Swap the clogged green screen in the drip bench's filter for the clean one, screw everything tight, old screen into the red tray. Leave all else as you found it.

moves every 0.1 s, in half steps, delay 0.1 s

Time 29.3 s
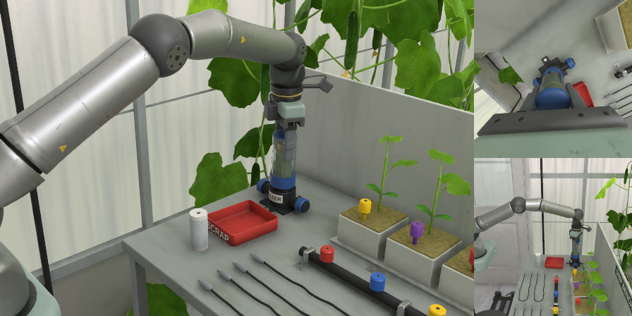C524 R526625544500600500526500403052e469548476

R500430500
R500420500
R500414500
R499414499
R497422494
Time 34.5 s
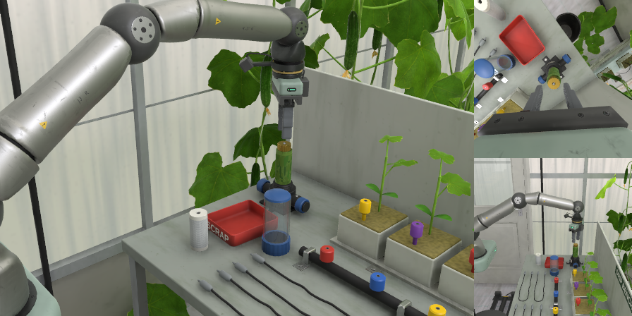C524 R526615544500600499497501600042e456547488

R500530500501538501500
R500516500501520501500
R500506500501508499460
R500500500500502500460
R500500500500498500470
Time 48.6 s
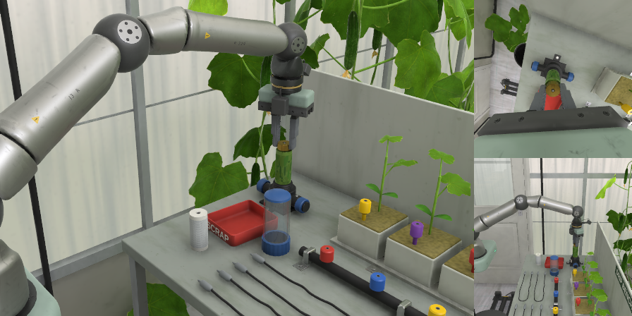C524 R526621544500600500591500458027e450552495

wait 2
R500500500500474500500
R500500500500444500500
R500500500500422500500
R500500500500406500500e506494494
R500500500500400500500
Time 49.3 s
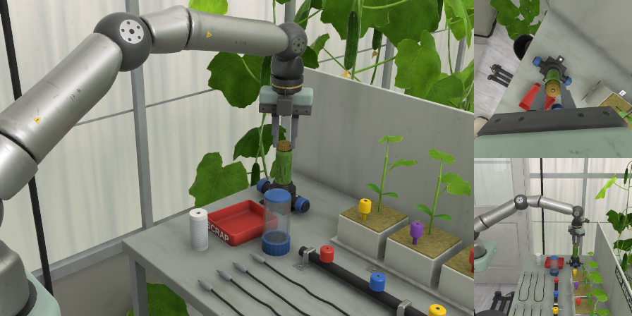C524 R526621544500600500600500493027e451551494

R500500500500398500500
R500500500500398500500
R500500500500398500500
R500500500500398500500
R500500500500398500500
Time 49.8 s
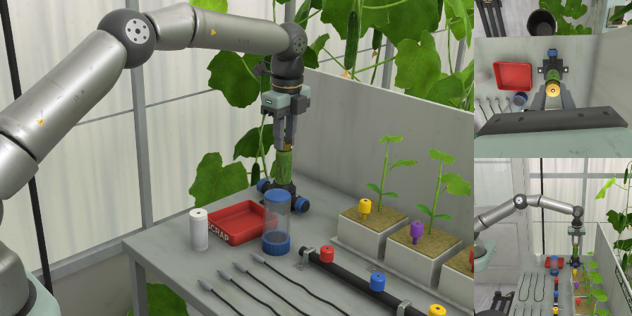C524 R526621544500600500563500578027e453549491

R500500500500398500500
R500500500500398500500
R500500500500398500500
R500500500500398500500
R500500500500398500500
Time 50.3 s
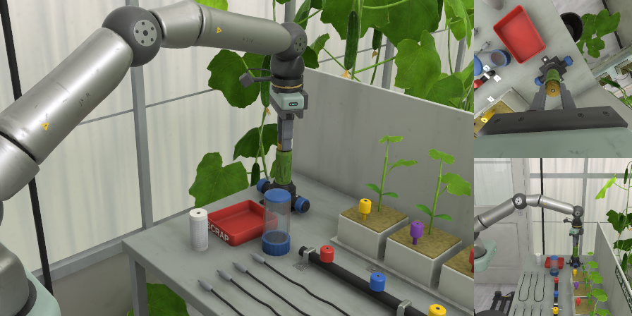C524 R526621544500600500471500596027e456547487

R500500500500398500500e507500493
R500500500500398500500
R500500500500398500500
R500500500500398500500
R500500500500398500500
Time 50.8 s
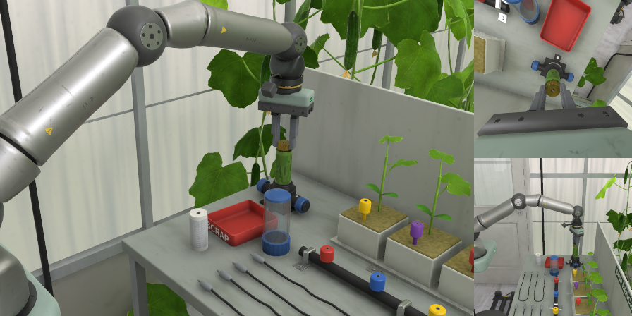C524 R526621544500600500405500530027e459547484

R500500500500398500500
R500500500500398500500
R500500500500398500500
R500500500500398500500
R500500500500398500500
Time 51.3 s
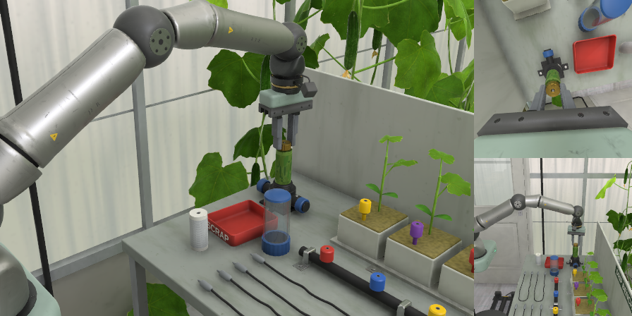C524 R526621544500600500421500438027e462546481

R500500500500398500500
R500500500500398500500
R500500500500400500500
R500500500500416500500
R500500500500436500511
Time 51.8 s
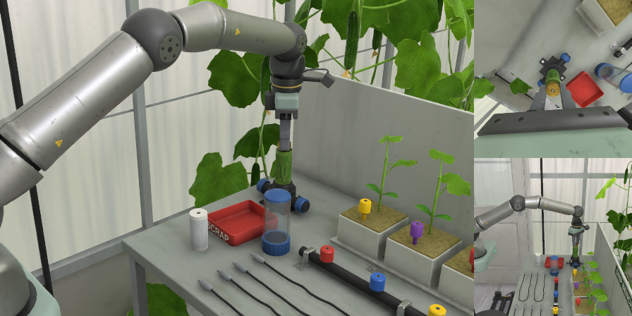C524 R526621544500600500506500400027e466547477

R500500500500464500500
R500500500500488500500
hold
hold
hold
R500500500500528500500
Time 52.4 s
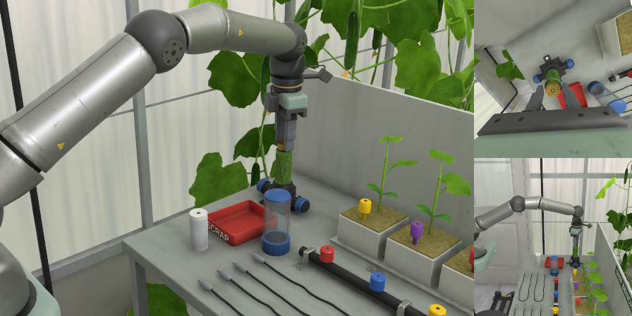C524 R526621544500600500535500407038e467547476

R500500500500558500500
R500500500500584500500
R500500500500600500500
R500500500500608500500e482496519
R500500500500610500500
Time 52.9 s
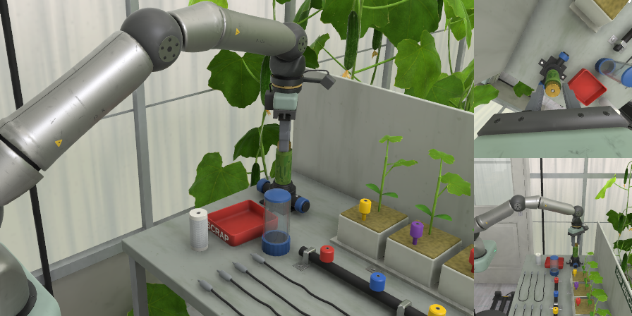C524 R526621544500600500477500403038e465546478

R500500500500608500500
R501500499500608500500
R500500500500610500500
R500500500500610500500
R500500500499610501500
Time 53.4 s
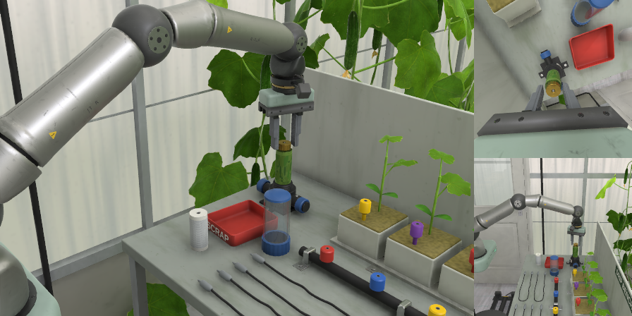C524 R526621544500600500404500470038e461546482

R499500499499610501500
R500500500500610500500
R500500500500608500500
R500500500500608500500
R500500500500610500500
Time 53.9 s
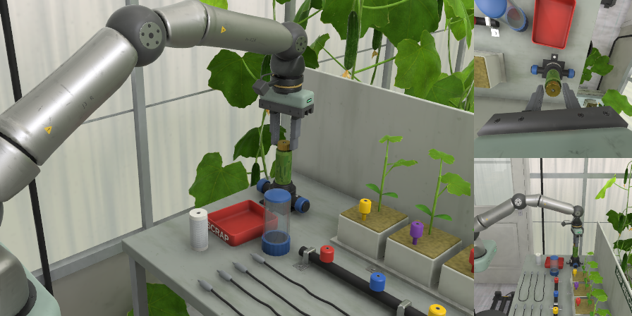C524 R526621544500600500426500568038e458547486

R500500500500610500500
R500502500500610500500
R500500500500610500500e485508519
R500500500500610500500
R499500501500608500500
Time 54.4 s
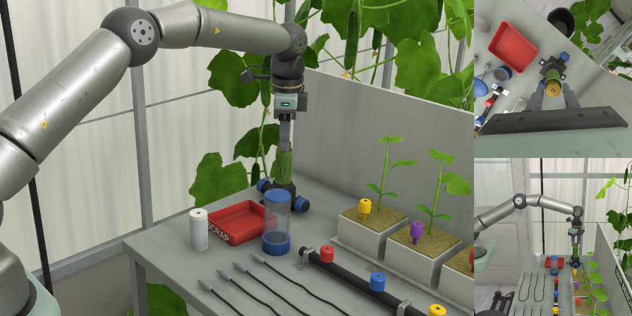C524 R526621544500600500521500598038e454548489

R500500500500608500500
R501500499500610500500
R500500500500610500500
R500500500500610500500
R500500500500606500500
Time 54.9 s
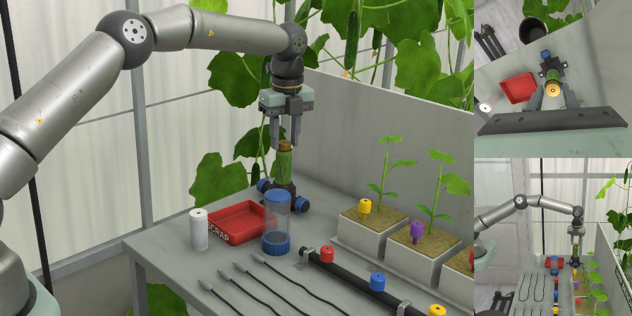C524 R526621544500600500595500531038e452550493

R500500500500590500500
R500500500500570500500
R500500500500540500500
hold
hold
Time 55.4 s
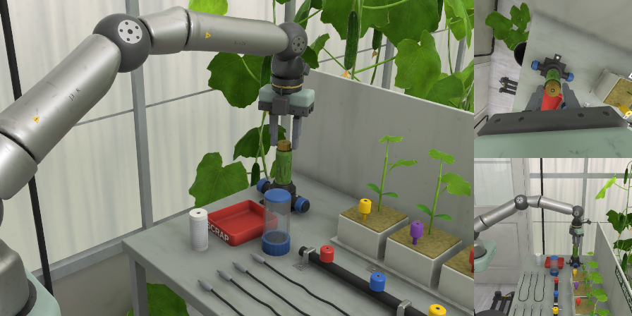C524 R526621544500600500591500459038e450552495

R500500500500500500462
hold
hold
hold
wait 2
R500500500500472500500
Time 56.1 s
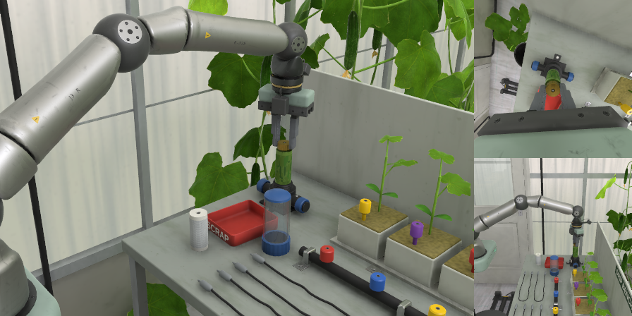C524 R526621544500600500591500459027e450552495

R500500500500440500500
R500500500500416500500e503494494
R500500500500400500500
R500500500500392500500
R500500500500390500500
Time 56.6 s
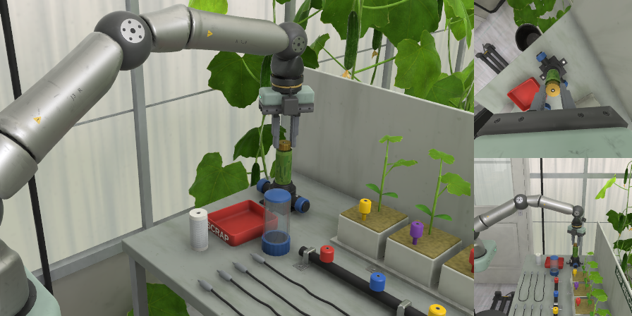C524 R526621544500600500596500527027e451551494

R500500500500390500500
R500500500500390500500
R500500500500390500500
R500500500500390500500
R500500500500390500500
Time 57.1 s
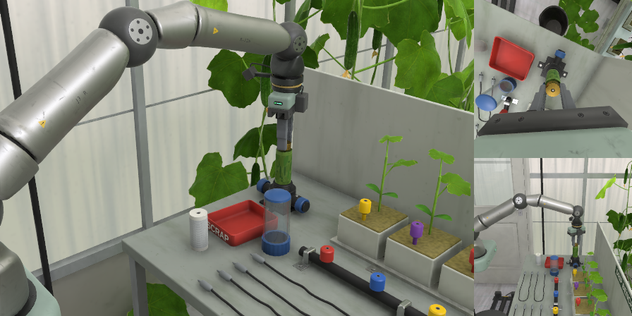C524 R526621544500600500525500597027e454548490

R500500500500390500500
R500500500500390500500e508498491
R500500500499390501500
R500500500499390501500
R500500500500392500500
